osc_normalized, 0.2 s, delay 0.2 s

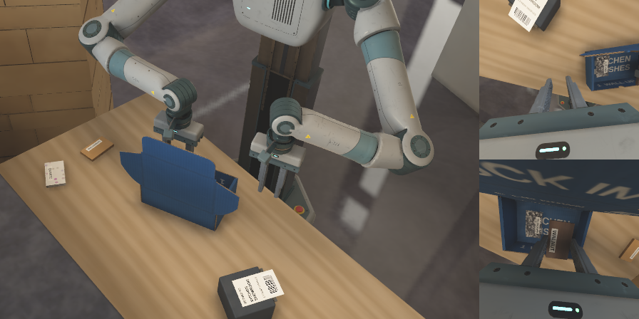R 510 -49 132, 0 0 -100, 14 -99 0, 55. L 505 240 209, 0 0 -100, 14 -99 0, 34. Base. Camera 1375 527 1262, -63 -28 -72, -50 86 10

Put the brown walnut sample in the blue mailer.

[-0.005, 0.103, -0.074, 0.000, 0.000, 0.000, 0.30, 0.000, 0.003, -0.001, 0.000, 0.000, 0.000, 0.47, 0.000, 0.000, 0.000]
